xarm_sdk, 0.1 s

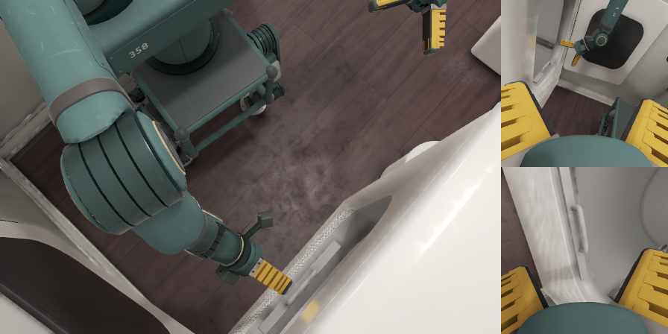R 600 -155 565, 63 30 -72, 72 14 69, 87. L 403 272 767, 28 -94 -19, -93 -32 20, 87. Camera 560 -169 1435, -17 12 -98, 59 80 0
right.set_servo_cartesian([599.8, -155.4, 564.7, 136.2, -7.6, 108.0])
right.set_gripper_position(848)
left.set_servo_cartesian([403.1, 272.2, 766.8, 134.1, -74.2, -26.2])
left.set_gripper_position(848)

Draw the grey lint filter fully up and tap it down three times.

right.set_servo_cartesian([585.9, -162.5, 579.7, 136.4, -7.8, 108.1])
left.set_servo_cartesian([403.2, 272.3, 766.5, 134.2, -74.1, -26.2])
